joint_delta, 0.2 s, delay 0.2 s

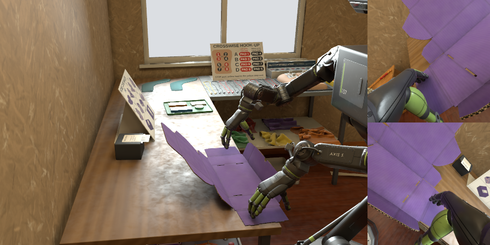R joints 35 39 -40 113 38 -92 40, 449 -195 825, -23 -3 -97, 97 8 -24, 96, tips 15 -13 123, 21 106 124, 4 106 125, -13 107 122, -28 104 102. L joints 59 59 -87 115 30 -61 72, 453 232 779, -3 0 -100, -100 1 3, 96, tips 16 13 123, 21 -106 124, 4 -106 126, -12 -107 122, -28 -102 103. Torso joints 393. Base. Camera 802 1171 1447, -8 -93 -36, -100 9 -2

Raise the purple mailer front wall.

R514503519383489619416500t500501500i500500499m500500500r500500499l501500500 L500497497490513503492499t499499500i500500501m500495500r500501500l500498499 B500500500
